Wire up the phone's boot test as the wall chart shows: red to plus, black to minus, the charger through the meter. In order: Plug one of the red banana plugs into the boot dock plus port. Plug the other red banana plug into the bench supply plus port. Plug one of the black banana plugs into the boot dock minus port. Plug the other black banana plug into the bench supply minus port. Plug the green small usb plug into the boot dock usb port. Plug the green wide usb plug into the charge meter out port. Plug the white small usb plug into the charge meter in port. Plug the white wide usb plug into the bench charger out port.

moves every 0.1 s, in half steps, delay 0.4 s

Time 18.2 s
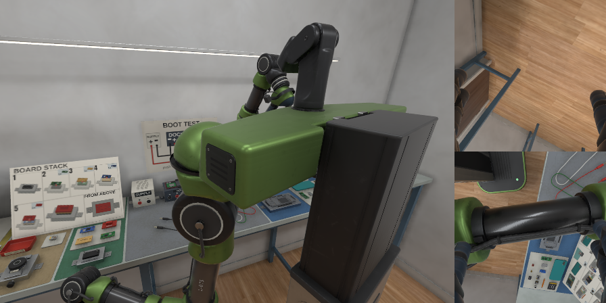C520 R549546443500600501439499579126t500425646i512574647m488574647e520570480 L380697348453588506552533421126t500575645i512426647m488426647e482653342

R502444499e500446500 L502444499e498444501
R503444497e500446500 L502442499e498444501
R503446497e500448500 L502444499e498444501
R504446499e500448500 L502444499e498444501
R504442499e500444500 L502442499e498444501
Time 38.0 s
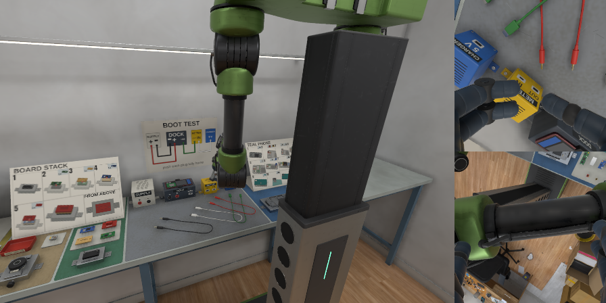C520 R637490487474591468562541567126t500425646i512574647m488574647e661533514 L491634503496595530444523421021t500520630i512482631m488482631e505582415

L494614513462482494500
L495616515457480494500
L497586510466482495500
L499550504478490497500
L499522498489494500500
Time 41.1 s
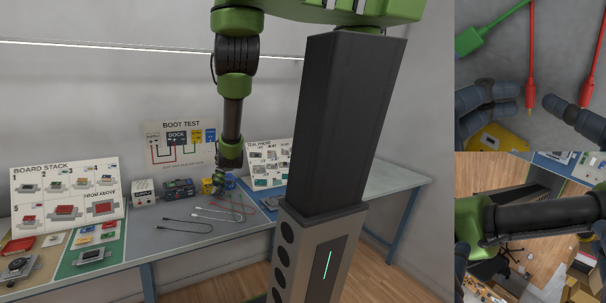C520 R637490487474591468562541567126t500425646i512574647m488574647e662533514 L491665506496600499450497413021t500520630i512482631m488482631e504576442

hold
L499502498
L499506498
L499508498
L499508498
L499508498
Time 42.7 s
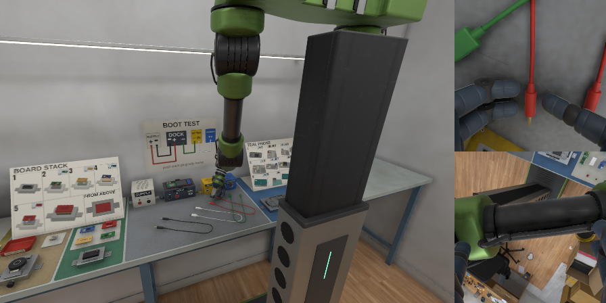C520 R637490487474591468562541567126t500425646i512574647m488574647e661533514 L491668506496600499450497413021t500520629i512482631m488482631e504576444

hold
L499500498
hold
hold
hold
L497502499t500495500i500505500m500505500
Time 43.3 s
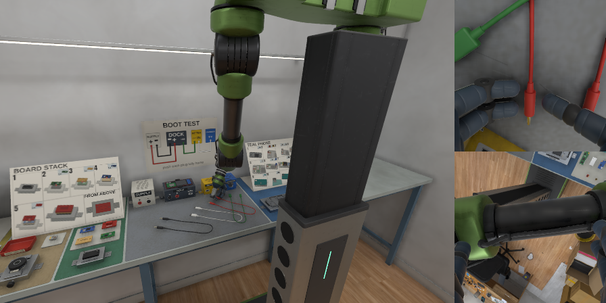C520 R637490487474591468562541567126t500425646i512574647m488574647e662533514 L491668506496600498450497413021t500520629i512482631m488482631e504576444

hold
Lt500495500i500505500m500505500
L497502499t500495500i500505500m500505500
Lt500495500i500505500m500505500
Lt500495500i500505500m500505500
Lt500501500i500501500m500505500
Lt500497498i500502498m500502498
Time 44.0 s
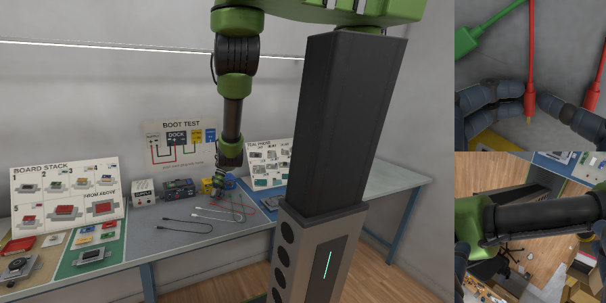C520 R637490487474591468562541567126t500425646i512574647m488574647e661533514 L490668506496600498450497413011t500515629i512487631m488487631e504576444

Lt500494496i500504497m500504497
Lt500491495i500506497m500505496
L499496498
L499486496i500506497
L499472496t500494497
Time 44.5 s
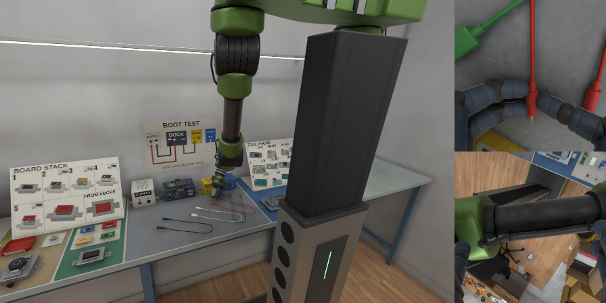C520 R637490487474591468562541567126t500425646i512574647m488574647e661533514 L490668506496600498450497413005t500513629i512490630m488491630e504576444

L499458496t500496498i500504498m500504498
L492448494500504500500
L478442487500510500500
L455448476500518500500t500495498
L430460464502528499500
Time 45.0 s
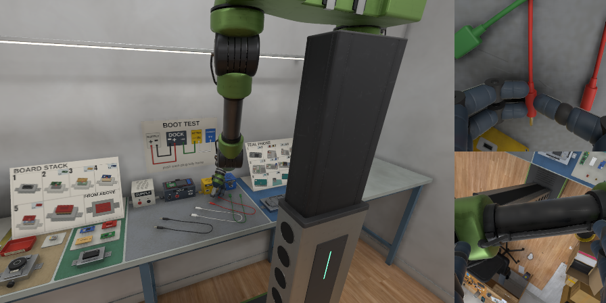C520 R637490487474591468562541567126t500425646i512574647m488574647e662533514 L490665506496600499450497413004t500512628i512490630m488491630e504577442

L410476451501536497500t500494497i500505498
L400488446499542498500t500493496i500506497m500505497
L395494444500544500500
L393498445500544500500t500492496i500507497m500506497
L393500445502544499500
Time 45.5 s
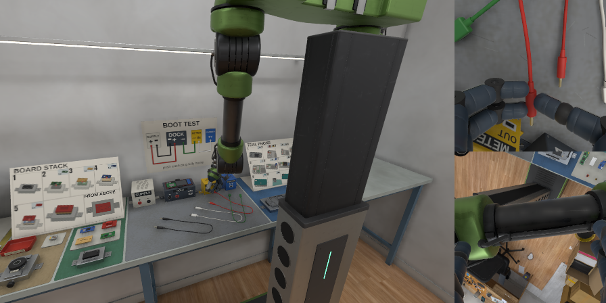C520 R637490487474591468562541567126t500425646i512574647m488574647e661533514 L481656502497600500439498421004t500512629i512490630m488491630e502579432

L394500447502544499500
L394504447502544499500
L393508451500544500500
L402516463500540500500
L420524478501532502500
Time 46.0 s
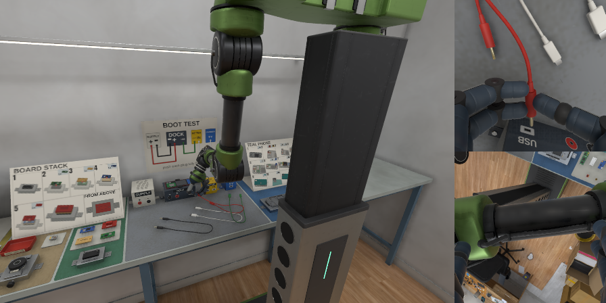C520 R637490487474591468562541567126t500425646i512574647m488574647e661533514 L458655490499600501416500445003t500511628i512490631m488491630e502581421

L442528493501522502500
L466530506
L481526511
L491520512t500496498i500506497m500504498
L494514508
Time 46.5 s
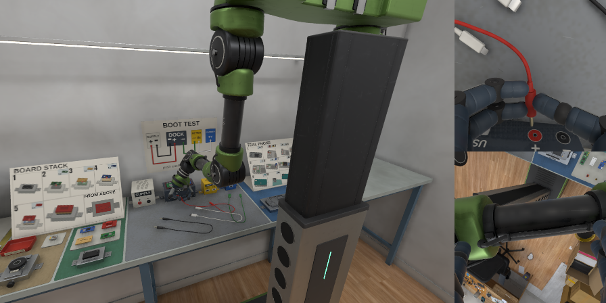C520 R637490487474591468562541567126t500425646i512574647m488574647e661533514 L442658485500600501406500465003t500511628i512490631m488491630e501581418

hold
hold
L499500498502500499500
hold
hold
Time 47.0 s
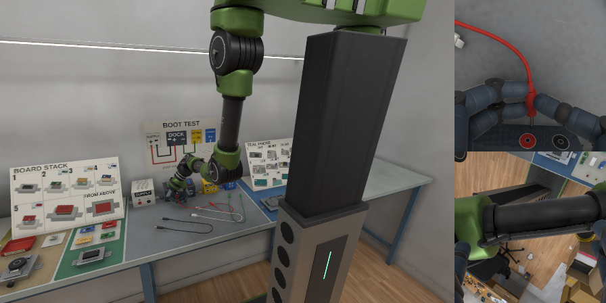C520 R637490487474591468562541567126t500425646i512574647m488574647e661533514 L440662487499600501406500467004t500511629i512490631m488491630e499581421

L497500503500502500500t500494497i500507496m500505498
L494500508500504500500t500491494i500509494m500508496
L494500513500506500500t500490494i500510494
L494500513500508500500
L494500513500508500500i500510494m500508496
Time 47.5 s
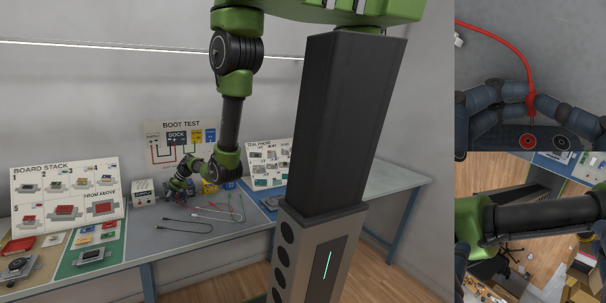C520 R637490487474591468562541567126t500425646i512574647m488574647e661533514 L440663487500600502405500467004t500511629i512490631m488491630e499581421

L494500513500508500500
L494500513502508499500
L494500513502508499500
L493500511
L493500511
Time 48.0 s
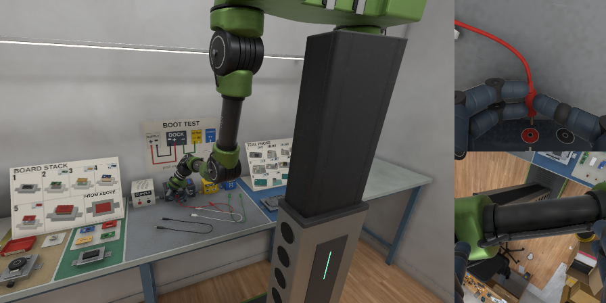C520 R637490487474591468562541567126t500425646i512574647m488574647e661533514 L439663490500600501404500472002t500511628i512490631m488492631e498581424

L494500508
L494500508
L495498510
L493498511
L494498508t500490495i500511493m500509495
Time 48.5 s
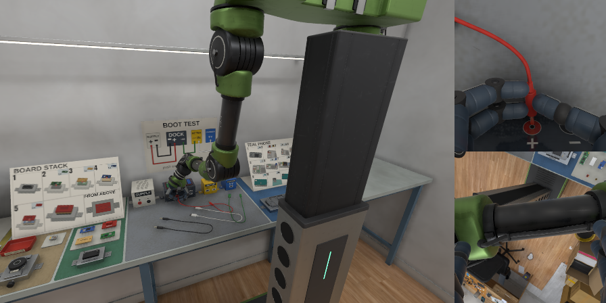C520 R637490487474591468562541567126t500425646i512574647m488574647e661533514 L438663493500600502403500475002t500511628i512490631m488492631e496580425

L496500506t500490494i500512492m500510494
Lt500488493i500513491m500511493
Lt500487491i500514490m500512492
Lt500487492
Li500515490
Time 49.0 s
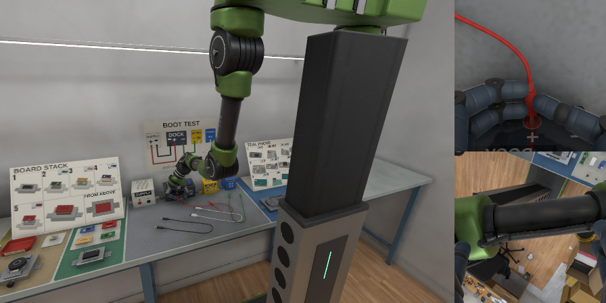C520 R637490487474591468562541567126t500425646i512574647m488574647e661533514 L437663495500600502403500475002t500510628i512490631m488492631e495580427

L495498504t500488493
L494498508
L492496513
L492498513t500487491i500513492
L491496516
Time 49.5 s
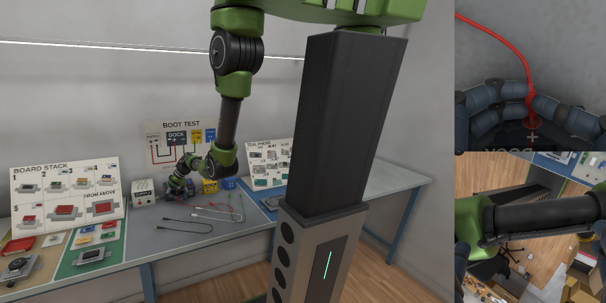C520 R637490487474591468562541567126t500425646i512574647m488574647e661533514 L437663495500600502403500475001t500510627i512490631m488492630e495580427

L492496518
L489496523
L488496526
L488496526
hold
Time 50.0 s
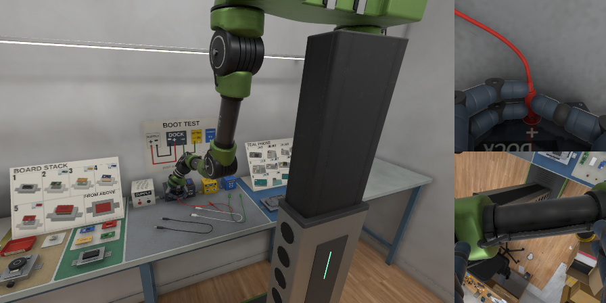C520 R637490487474591468562541567126t500425646i512574647m488574647e661533514 L436663496500600501403500475001t500509626i512490631m488492630e494579429

hold
hold
hold
hold
L494496508
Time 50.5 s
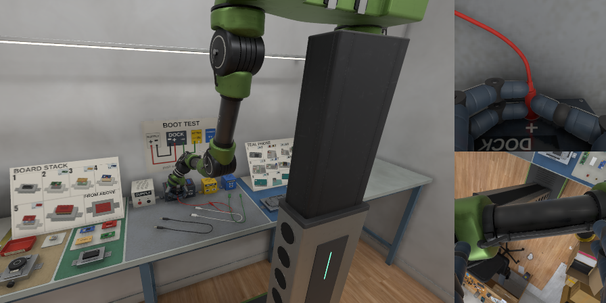C520 R637490487474591468562541567126t500425646i512574647m488574647e661533514 L436663497500600501403500475001t500509626i512490631m488492630e493579431

L498496501
L501496496
L502496493
hold
hold
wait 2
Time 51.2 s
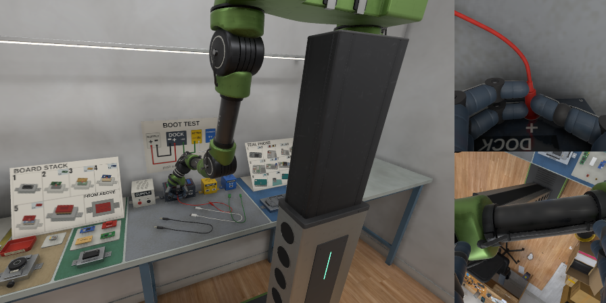C520 R637490487474591468562541567126t500425646i512574647m488574647e661533514 L436663497500600502403500475001t500509626i512490631m488492630e494579429

L501498496
hold
hold
L501498496
hold
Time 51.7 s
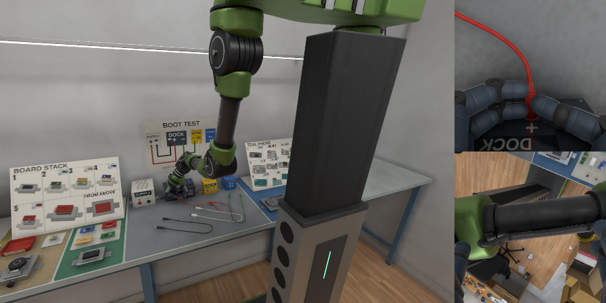C520 R637490487474591468562541567126t500425646i512574647m488574647e662533514 L436663497500600502403500475001t500509626i512490631m488492631e494579429

Lt500491494i500509494m500508494
Lt500500499i500500498m500499498
Lt500509503i500493500m500492500
Lt500511503i500491500m500490500
Lt500511503m500491501
Lt500505501i500496500
Lt500501500m500499500
Lt500499500
L500492494
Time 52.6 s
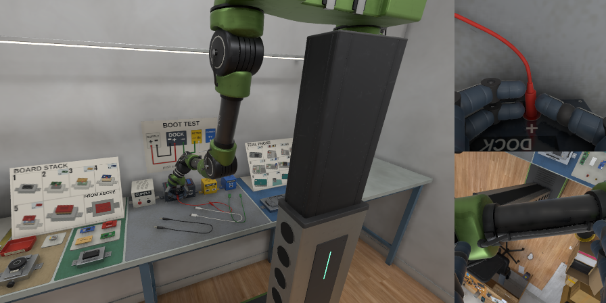C520 R637490487474591468562541567126t500425646i512574647m488574647e662533514 L436662497500600502403500475016t500517629i512484631m488484630e495579429

L503482490
L503470486
L505460483
L504460482
L503462486
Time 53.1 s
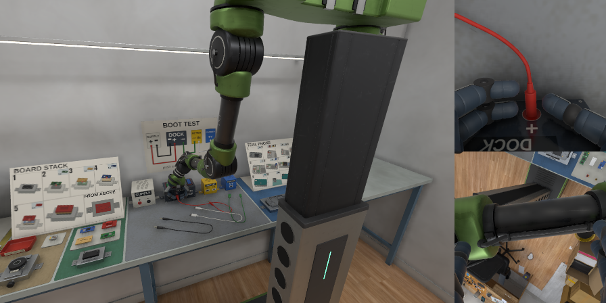C520 R637490487474591468562541567126t500425646i512574647m488574647e662533514 L436662497500600502403500475021t500520629i512481630m488482630e495580428

L502472489
hold
hold
hold
hold
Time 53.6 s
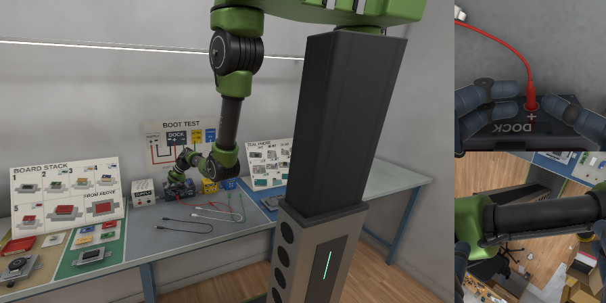C520 R637490487474591468562541567126t500425646i512574647m488574647e661533514 L437655494500600502403500475021t500520629i512481630m488482630e497580424

L529500498498488501500
L561500497499474503500
L600500496499458503500
L623500494499446503500
L638500493499440503500
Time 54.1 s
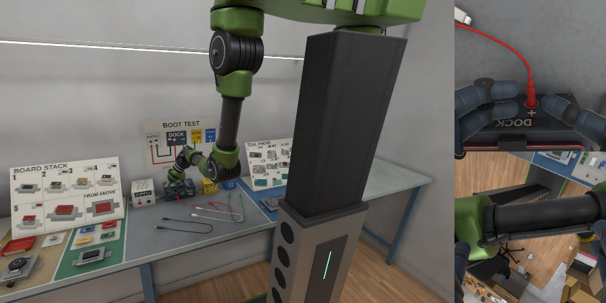C520 R637490487474591468562541567126t500425646i512574647m488574647e661533514 L438653494500600502403500474021t500520629i512481630m488482630e498581424

L644500493499438503500
L646502492499436503500
L642506492498438501500
L614510491497450499500
L582514492497464499500
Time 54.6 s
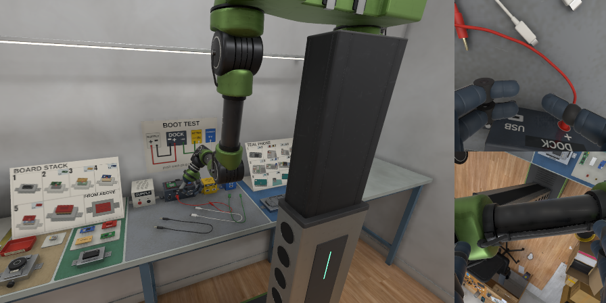C520 R637490487474591468562541567126t500425646i512574647m488574647e661533514 L462654493497600501418498443021t500520629i512481630m488482630e502581421

L547514494
L523514498499490498500
hold
hold
hold
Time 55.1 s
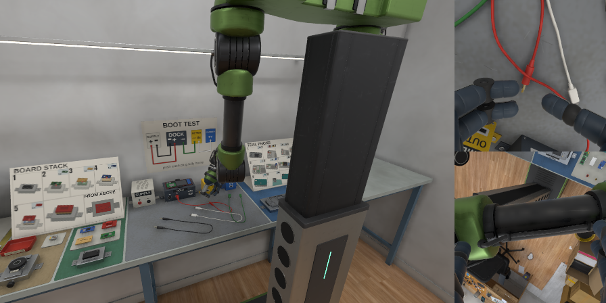C520 R637490487474591468562541567126t500425646i512574647m488574647e661533514 L483656492495600499440496420021t500520629i512481630m488482630e504581423

hold
L502508489500510500500
L507518478500522500500
L510526469500532500500
L514528467502536499500
L514528467502538499500
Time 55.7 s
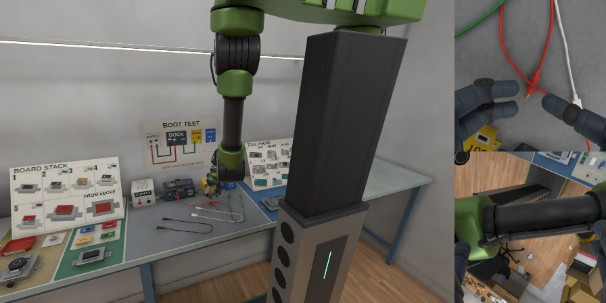C520 R637490487474591468562541567126t500425646i512574647m488574647e661533514 L484657492496600498442496419021t500520629i512481630m488482630e504581423

L513528470502536499500
L508528476500526500500
L505528485
L502524493
L499520498
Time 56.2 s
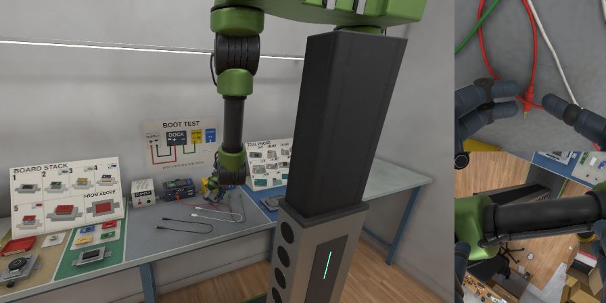C520 R637490487474591468562541567126t500425646i512574647m488574647e661533514 L487662487496600499425496434021t500520629i512481630m488482630e505582415

L499512498
L497508499
L495504504
L488502508
L486500514
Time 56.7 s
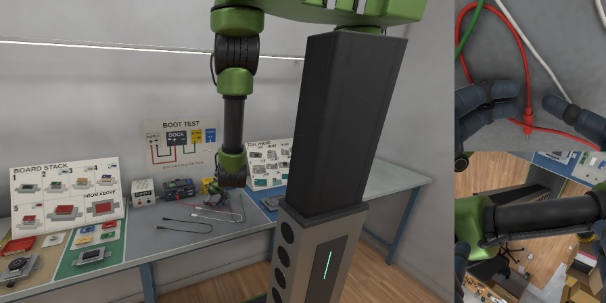C520 R637490487474591468562541567126t500425646i512574647m488574647e661533514 L488667485496600500420496440021t500520629i512481630m488482630e505582415

L484500514
L483500517
L483500517
L483500517
L483500517
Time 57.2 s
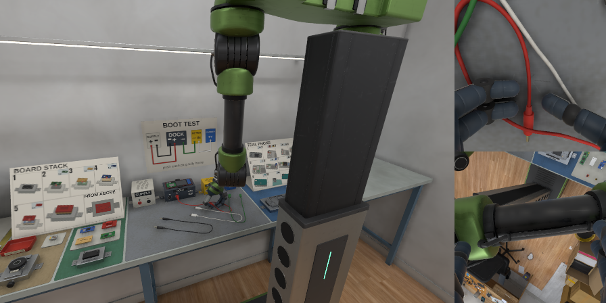C520 R637490487474591468562541567126t500425646i512574647m488574647e661533514 L486668487496600500420496440021t500519629i512482630m488482630e505581417

L483500517
L483500517
L485500516
L485500516
Lt500501501
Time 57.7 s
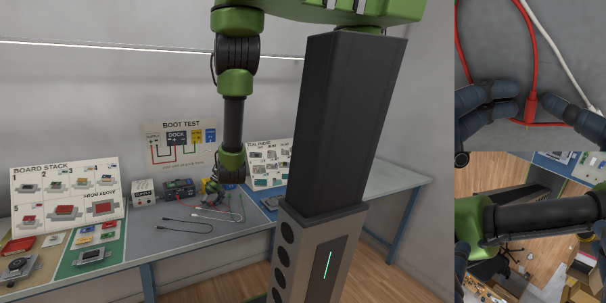C520 R637490487474591468562541567126t500425646i512574647m488574647e661533514 L483668491496600500420496440021t500519629i512482630m488482630e504581421

L494500502
L504500492
L510500486
L512502481
L510502481
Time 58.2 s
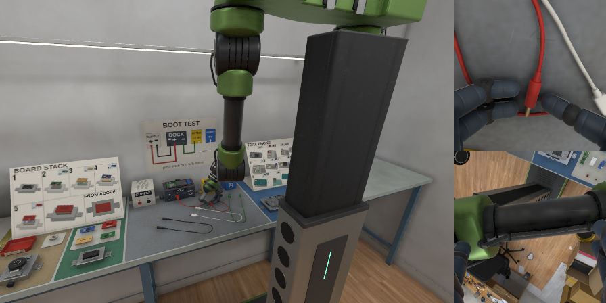C520 R637490487474591468562541567126t500425646i512574647m488574647e661533514 L480668494496600500420496440021t500519629i512482630m488482630e504581424

L508502487
hold
hold
hold
Lt500496500i500504500m500504500
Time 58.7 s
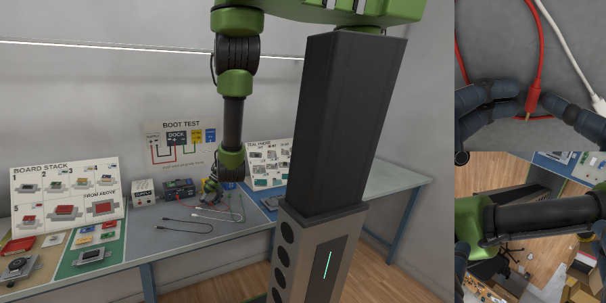C520 R637490487474591468562541567126t500425646i512574647m488574647e661533514 L482668491495600500420496440021t500520630i512482630m488482630e504581422

Lt500495500i500505500m500505500
L501500496t500495500m500505500
Lt500495500i500505500m500505500
Lt500495500i500505500m500505500
Lt500495500i500505500m500505500
Lt500501500i500505500m500500499
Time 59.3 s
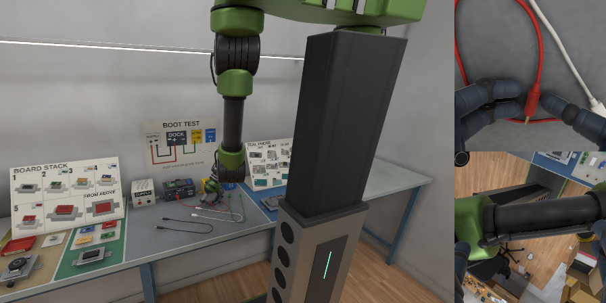C520 R637490487474591468562541567126t500425646i512574647m488574647e661533514 L482668491495600500420496440015t500517629i512485630m488485631e504581421

Li500505500m500499500
Lt500497498i500501499m500502499
L499502496t500493497i500502498m500505498
Lt500491495i500503497m500506497
Lt500493497i500503498m500505498
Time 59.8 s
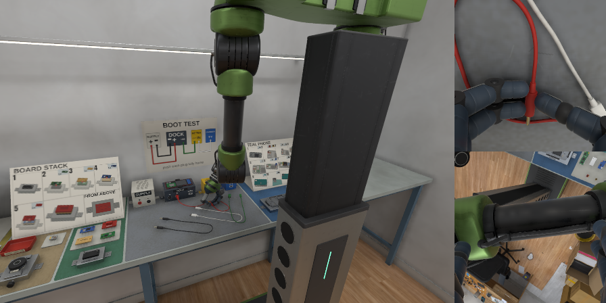C520 R637490487474591468562541567126t500425646i512574647m488574647e661533514 L483668491496600500420496440006t500513630i512491631m488489631e504581421

hold
Lt500495498i500504498
Lt500494497i500505497m500506497
L499500498
Lt500493496i500506497m500507497
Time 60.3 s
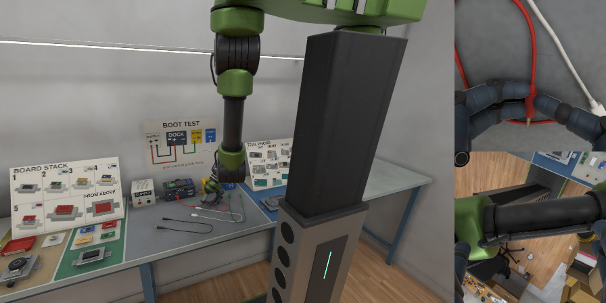C520 R637490487474591468562541567126t500425646i512574647m488574647e661533514 L483668491496600500420496440004t500511628i512491630m488490630e504581421

hold
Li500506496
hold
hold
L499488496
L494474496
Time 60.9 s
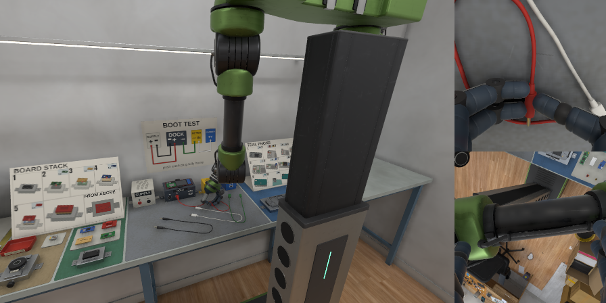C520 R637490487474591468562541567126t500425646i512574647m488574647e661533514 L483668491496600500420496440003t500511628i512491630m488490630e504581421

L485452493
L470432487
L448418478499502498500
L423410470499504498500t500495498i500509495
L402412463500508500500
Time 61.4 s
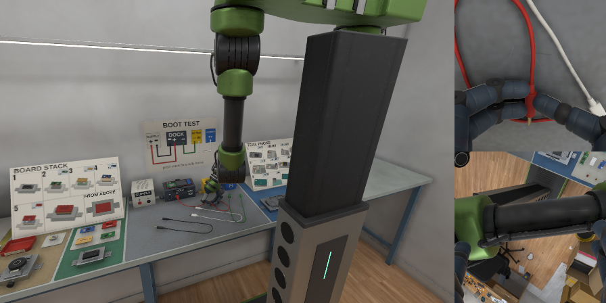C520 R637490487474591468562541567126t500425646i512574647m488574647e661533514 L482666491496600500420496440002t500510628i512491630m488491630e504581420

L389420457500510500500
L379428454500512500500
L376438451500512500500
L371444453500512500500
L368452452500512500500
